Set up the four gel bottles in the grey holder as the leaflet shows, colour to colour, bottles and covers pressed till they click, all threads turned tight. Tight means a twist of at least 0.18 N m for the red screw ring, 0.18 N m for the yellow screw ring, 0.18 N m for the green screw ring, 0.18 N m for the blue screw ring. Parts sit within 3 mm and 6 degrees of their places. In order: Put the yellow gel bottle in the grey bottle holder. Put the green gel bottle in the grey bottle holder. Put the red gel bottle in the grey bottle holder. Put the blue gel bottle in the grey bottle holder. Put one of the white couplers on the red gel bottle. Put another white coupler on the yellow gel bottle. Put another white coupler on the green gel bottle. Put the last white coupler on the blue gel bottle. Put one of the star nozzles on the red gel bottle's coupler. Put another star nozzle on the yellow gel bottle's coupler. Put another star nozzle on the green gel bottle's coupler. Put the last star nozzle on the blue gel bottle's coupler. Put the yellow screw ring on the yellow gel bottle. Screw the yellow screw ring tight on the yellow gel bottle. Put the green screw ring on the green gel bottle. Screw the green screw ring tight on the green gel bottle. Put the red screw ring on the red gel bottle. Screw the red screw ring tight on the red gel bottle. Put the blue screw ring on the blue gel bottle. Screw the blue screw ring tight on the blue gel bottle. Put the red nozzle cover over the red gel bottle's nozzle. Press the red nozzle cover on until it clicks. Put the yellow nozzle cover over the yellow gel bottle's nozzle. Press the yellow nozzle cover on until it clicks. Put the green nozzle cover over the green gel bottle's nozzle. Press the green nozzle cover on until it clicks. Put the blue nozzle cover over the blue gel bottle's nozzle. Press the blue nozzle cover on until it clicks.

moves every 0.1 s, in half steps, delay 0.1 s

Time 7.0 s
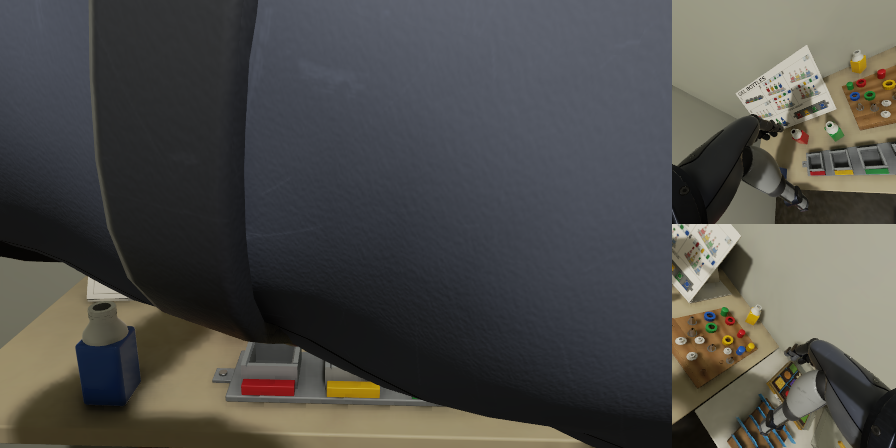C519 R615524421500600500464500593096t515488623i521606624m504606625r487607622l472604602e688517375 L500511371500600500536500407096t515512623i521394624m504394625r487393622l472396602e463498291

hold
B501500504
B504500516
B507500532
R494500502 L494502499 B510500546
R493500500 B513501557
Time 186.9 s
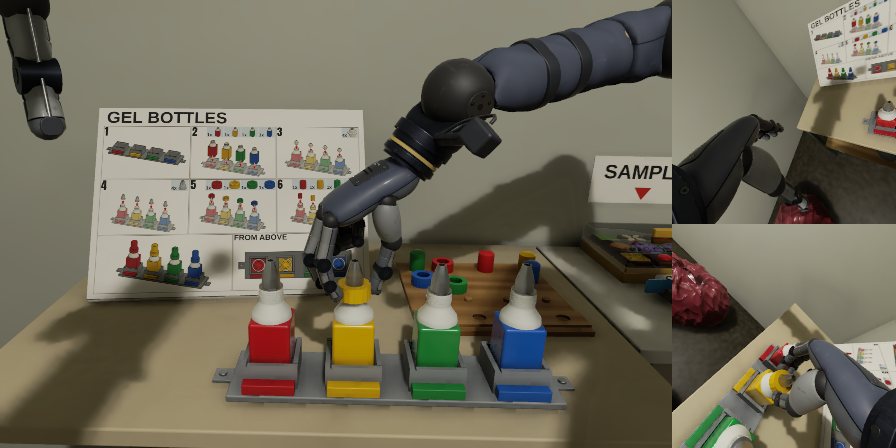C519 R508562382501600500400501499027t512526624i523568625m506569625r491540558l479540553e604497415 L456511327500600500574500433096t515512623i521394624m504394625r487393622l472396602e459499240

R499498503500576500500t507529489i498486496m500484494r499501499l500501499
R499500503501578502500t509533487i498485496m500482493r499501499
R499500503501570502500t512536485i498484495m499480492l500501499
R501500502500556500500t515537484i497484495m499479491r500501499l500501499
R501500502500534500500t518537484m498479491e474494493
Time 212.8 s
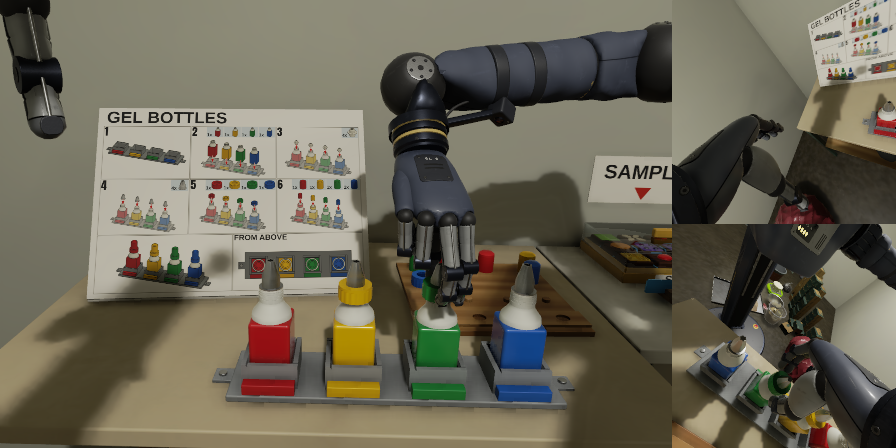C519 R531561381500600499529499404044t515517625i524576625m507577626r490540566l479539560e595504414 L456511327500600500574500433096t515512623i521394624m504394625r487393622l472396602e459499239

R499498503502436499500
R501500502502466499500
hold
hold
R500500500
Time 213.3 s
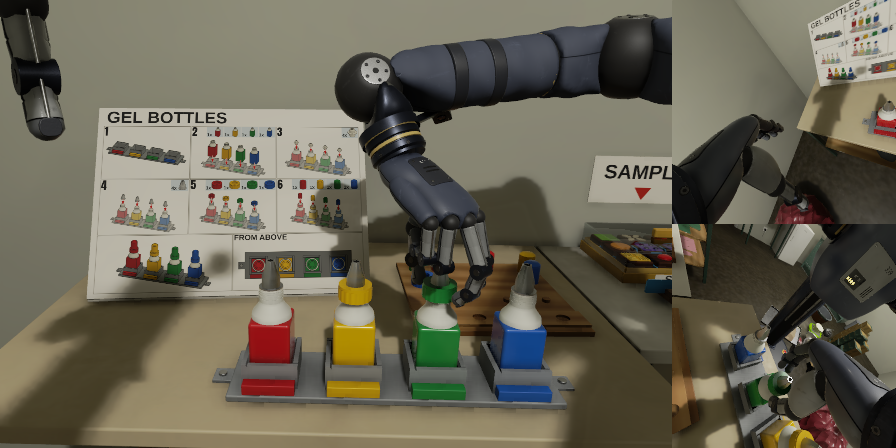C519 R531561381500600499563499422044t515517625i524576625m507577626r490540566l479539560e588503411 L456511327500600500574500433096t515512623i521394624m504394625r487393622l472396602e459498239

Rt500506500i500495500m499494499
R499500498501498502500
R500500500t500505500i500495500m500494500
Rt500505500i500495500m500495500
Rt500499500i500495500m500495500
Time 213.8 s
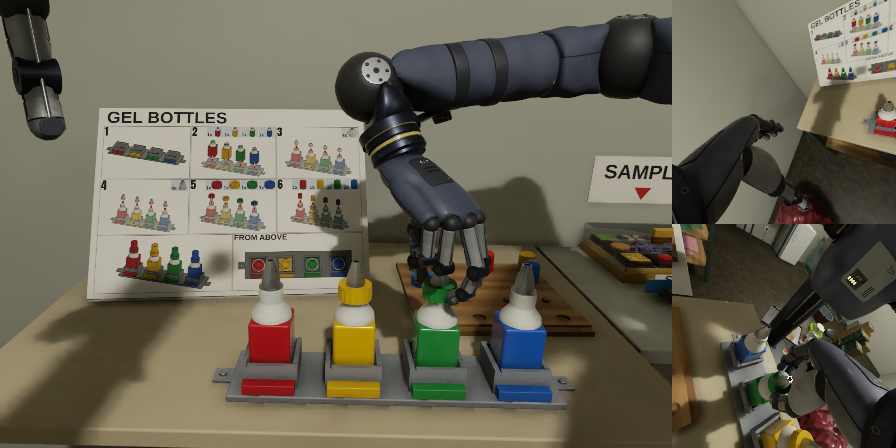C519 R531561381500600500563500423032t515523625i524570625m506570626r490540566l479539560e588503411 L456511327500600500574500433096t515512623i521394624m504394625r487393622l472396602e459498239

Rt500499500i500495500m500499500
Rt500504499i500499500m500499499
R500500500500498500500t501511498i499497499m500496498r500500499l500500499
R500500500500504500500t501517496i499494498m500493497r500500497l500500497
R500500500500530500500t501513497m500493498l501500497
R500500500500556500500r500500497e544494512
